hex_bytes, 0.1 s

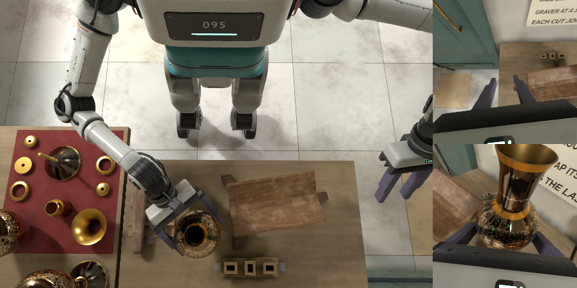R -50 865 -33, 45 70 -55, -77 0 -64, 124. L 407 696 62, 6 88 -47, -99 0 -14, 50. Base. Camera 1007, 0 97 25, 100 0 0

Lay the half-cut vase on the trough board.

7FF8A57508C48118A51D18008008008008008009CC800800800
